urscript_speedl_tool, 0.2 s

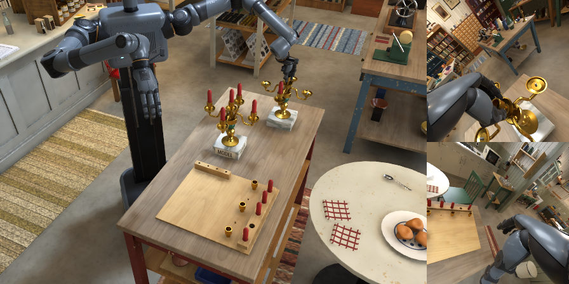R -221 782 1174, 0 100 0, 31 0 -95, 96, tips 17 -13 122, 29 106 123, 6 107 125, -18 107 121. L 363 937 1643, 0 100 -1, -57 -1 -82, 20, tips 18 -29 123, 25 -65 124, 6 -66 124, -13 -40 65. Base. Camera 1205, 0 63 78, 100 0 0

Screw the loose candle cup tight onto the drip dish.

speedl(in_tool([0.000, 0.000, 0.000, 0.00, 0.00, 0.00]), a=5) # right
rq_move(0) # right
set_thumb([0.000, 0.000, 0.000]) # right
set_index([0.000, 0.000, 0.000]) # right
set_middle([0.000, 0.000, 0.000]) # right
set_ring([0.000, 0.000, 0.000]) # right
speedl(in_tool([-0.002, -0.001, 0.000, 0.00, -0.01, 1.70]), a=5) # left
rq_move(244) # left
set_thumb([0.001, -0.027, -0.009]) # left
set_index([-0.005, 0.013, -0.004]) # left
set_middle([0.000, 0.016, -0.008]) # left
set_ring([0.000, 0.000, -0.005]) # left
set_base([0.000, 0.000, 0.00])
